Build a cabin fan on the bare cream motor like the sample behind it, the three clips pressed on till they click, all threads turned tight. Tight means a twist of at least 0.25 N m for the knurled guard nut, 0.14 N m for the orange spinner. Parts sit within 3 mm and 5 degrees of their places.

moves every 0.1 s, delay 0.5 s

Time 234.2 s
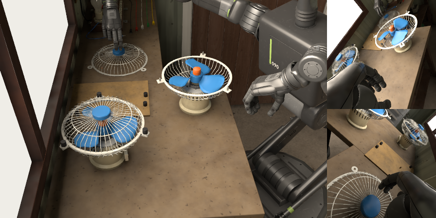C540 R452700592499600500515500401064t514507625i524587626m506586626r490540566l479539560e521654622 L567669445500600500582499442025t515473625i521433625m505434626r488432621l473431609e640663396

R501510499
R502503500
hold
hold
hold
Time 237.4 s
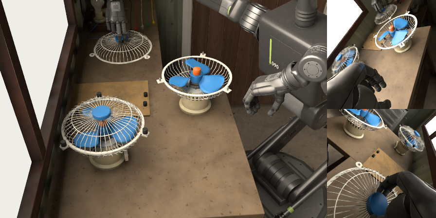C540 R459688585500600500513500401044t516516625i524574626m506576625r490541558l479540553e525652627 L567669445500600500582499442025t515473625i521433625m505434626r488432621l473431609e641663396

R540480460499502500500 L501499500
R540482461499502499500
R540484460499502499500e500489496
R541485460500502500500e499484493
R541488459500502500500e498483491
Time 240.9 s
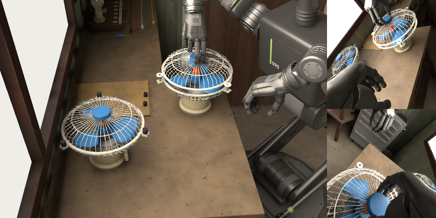C540 R528669514499600500503500400044t516516625i524574626m506575625r490543556l478542551e525631615 L567669445500600500582500442025t515473625i521433625m505434626r488432621l473431609e640663396

R501502501
R501503501
R500503500
R500503500
R501503501
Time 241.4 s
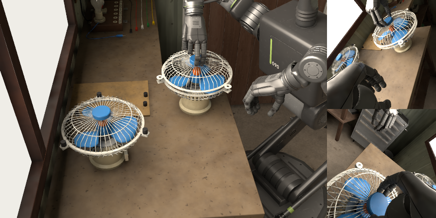C540 R528671514499600500504500400044t515516624i524574626m506575625r490543556l478542551e524632615 L567669445500600500582500442025t515473625i521433625m505434626r488432621l473431609e640663396

R502503501
hold
R500500501
hold
hold
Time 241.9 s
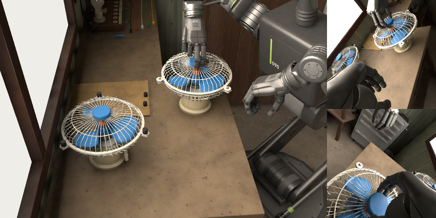C540 R527673514499600500504500400044t515516624i524574626m506575625r490543556l478542551e524632616 L567669445500600500582500442025t515473625i521433625m505434626r488432621l473431609e641663396

hold
Rt500520496i498490498m501489496
Rt500509499i499496499m500495499
Rt500499500i500501500m499500500
Rm499501500
R501500501t500499500i500502500m500502500
Rt500498500i500502500m500502500
Rt500496500i500504500m500504500
Rt500495500i500509500m501506500r500498504l501498502
Rt500497500i500510500r500499503l500499503
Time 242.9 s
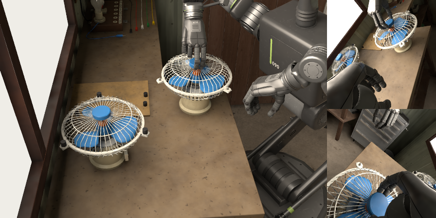C540 R528674514499600500504500400047t515514625i524576625m505577625r490543556l478542551e524633616 L567669445500600500582500442025t515473625i521433625m505434626r488432621l473431609e640663396

Rt500499500i500508500r500498507l501498506
Rt500501500i500501500r500500504l500499503
R501492501i500498500r500500504l501498503
R501482501i500497500r500500502l501499503e504492500
R494477500r500500502
R485479500500499500500r500500502l500500502
R468485499
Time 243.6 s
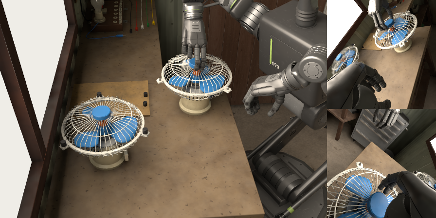C540 R528674514499600500504500400061t515509625i524586625m506583625r490541560l478541554e524633616 L567669445500600500582500442025t515473625i521433625m505434626r488432621l473431609e640663396

R454492499r500499501
R445501499e490507489
R444508500500499500500e489508487
R447518500e488512488
R450526500e488513488
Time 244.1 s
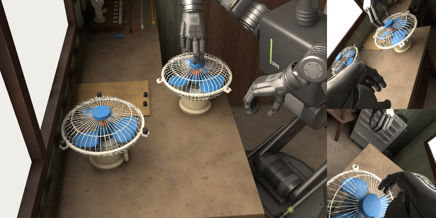C540 R525667514499600500505500400059t515510624i524584625m506584625r490541565l479539559e524631615 L567669445500600500582500442025t515473625i521433625m505434626r488432621l473431609e640663396

R456535499
R463542499500499500500
R475550500
R483554501e492522498
R492554501e494519500
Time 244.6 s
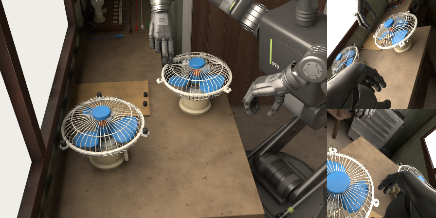C540 R499669514500600500506500400059t515510624i524584625m506584625r490540566l479539559e519635610 L567669445500600500582500442025t515473625i521433625m505434626r488432621l473431609e640663396

R498550501e496518501
R501540500e496514499
R502526500
R502513500
R502504501
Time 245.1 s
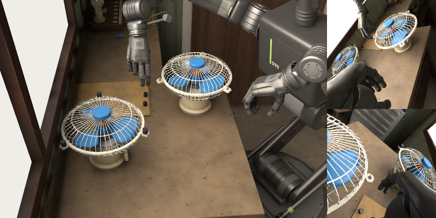C540 R482691513501600501507501400059t515510624i524584625m506584625r490540566l479539559e513645605 L567669445500600500582500442025t515473625i521433625m505434626r488432621l473431609e641663396

hold
hold
hold
R500503500t500504500i500496500m500497501
R501507500t500509500i500490500m500491501
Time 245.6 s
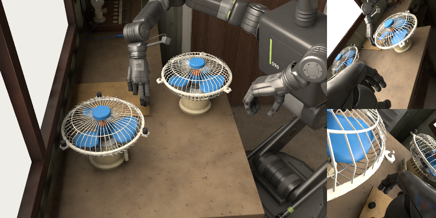C540 R482709513500600501507501400059t515510624i524584625m506584625r490540566l479539559e512651605 L567669445500600500582500442025t515473625i521433625m505434626r488432621l473431609e640663396

R501510500t500512500i500488500m500488500
R501510501t500511500i500488500m500487500
R501510501t500509500i500494500m500494500
R501508501t500503500i500496500m500496500
R501505500i500499500m500499500
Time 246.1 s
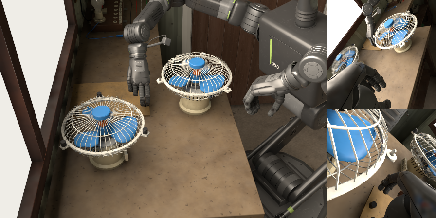C540 R482710513500600500507500400055t515512625i524582625m506582625r490540566l479539559e512651606 L567669445500600500582500442025t515473625i521433625m505434626r488432621l473431609e640663396

Rt500504499i499496499m500495499
Rt500502500i500499500m500499500
hold
hold
Rt500504500i500495500m500495500
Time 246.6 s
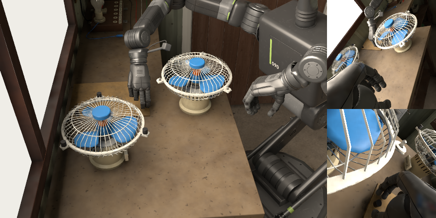C540 R482715513500600500507500400029t515525625i524569626m506569626r490540566l479539559e511654605 L567669445500600500582500442025t515473625i521433625m505434626r488432621l473431609e640663396

Rt500505500
Rt500505500i500494500m500495500
Rt500505500i500494500m500495500
Rt500505500i500495500m500495500
Rt500505500i500494500m500495500
Rt500503500i500494500m500494500
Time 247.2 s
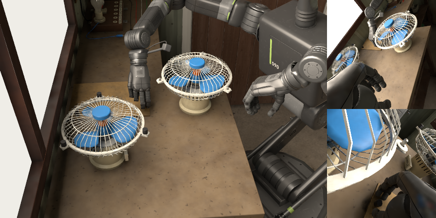C540 R482716513500600500507500400021t515528625i524565626m506565625r490540566l479539559e511654605 L567669445500600500582500442025t515473625i521433625m505434626r488432621l473431609e640663396

Rt500503499i499498499m500498499
Rt500509497i499497498m500497498r500500499l500500499
Rt501515495i498496498m500495497r500500497l501500497
R501496501t501516495i498494498m500494497
R501490501t501515495i498492498m499493497r500500497l501501497
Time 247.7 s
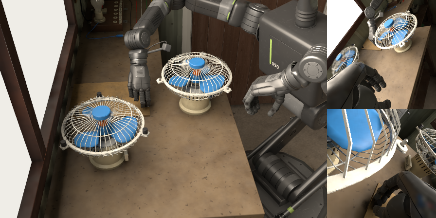C540 R482716513500600500507500400009t515534625i524557626m506558626r490540566l479539559e511654605 L567669445500600500582500442025t515473625i521433625m505434626r488432621l473431609e640663396

R499479501499502500500i499492497r500500497l501501497
R497466501499505500500m499492496e504486503
R498454501500507500500r500500497l500500498e505479502
R503445500500508500500e508473502
R511442497500509500500m500493497r500501497l500500498
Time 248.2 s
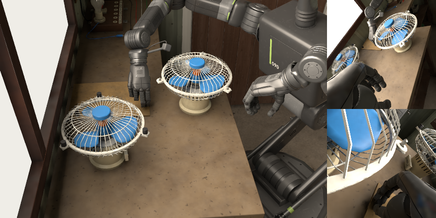C540 R482715513500600501507501400006t516536624i523557626m507558626r490540563l479539556e511654605 L567669445500600500582500442025t515473625i521433625m505434626r488432621l473431609e640663396

R520444495501510500500
R530448491501510500500
R539455489500509500500r499501499l500501499e512471499
R546464487500509500500
R550472486500509500500
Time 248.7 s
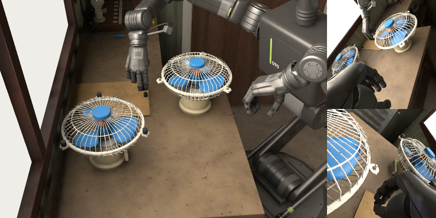C540 R482695513500600499497499400005t516536624i524556625m506557625r491540559l479540553e514646607 L567669445500600500582500442025t515473625i521433625m505434626r488432621l473431609e641663396

R554479485500510500500r500501499l500501499
R556486484500510500500e514470490
R557492484500510499500e512473486
R558497484500509499500e509476481
R558502483500509499500e506480476
